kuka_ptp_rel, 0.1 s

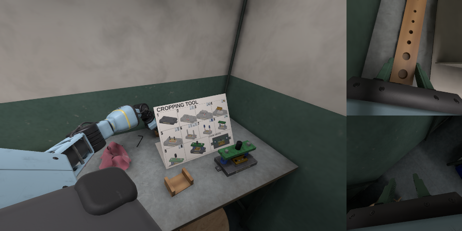R joints 93 75 -63 132 -113 105 103, 413 -401 189, 25 -33 -91, -79 -62 1, 42. L joints 68 58 -37 52 -93 62 -47, 593 584 19, 46 -21 -86, -43 -90 0, 50. Torso joints 427. Base. Head 44 32. Camera 167 62 558, 61 59 -53, 70 -72 0

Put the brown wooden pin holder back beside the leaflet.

L: PTP_REL {A1 -0.30, A2 0.06, A3 0.08, A4 0.21, A5 0.09, A6 -0.30, A7 0.07}
L: GRIP(39.9)
